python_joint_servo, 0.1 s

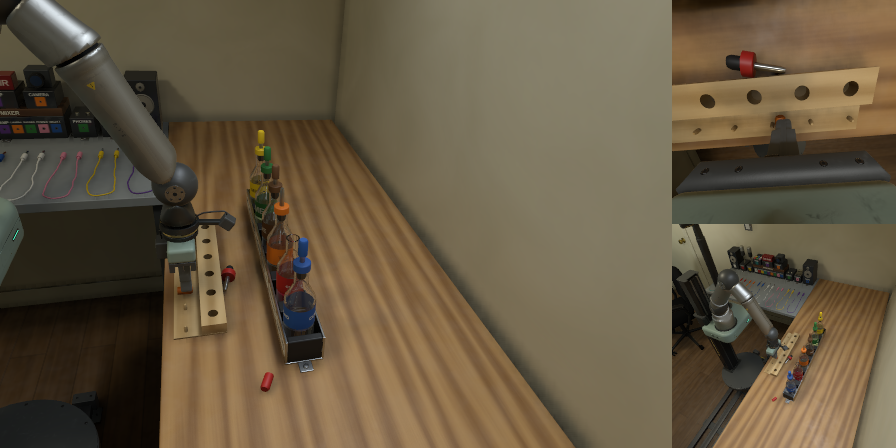R joints 16 34 8 119 -11 28 0, 477 -73 31, 0 -1 -100, 0 -100 1, 0. Torso joints 512. Base. Camera 516 -839 655, 27 80 -53, 96 -27 9
arm.servo_j([0.282, 0.595, 0.141, 2.073, -0.184, 0.482, -0.004])
arm.gripper.move(0.000)
torso.move(0.512)
base.move(0.000, 0.000, 0.000)

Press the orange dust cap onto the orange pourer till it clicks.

arm.servo_j([0.270, 0.598, 0.139, 2.070, -0.183, 0.483, 0.006])
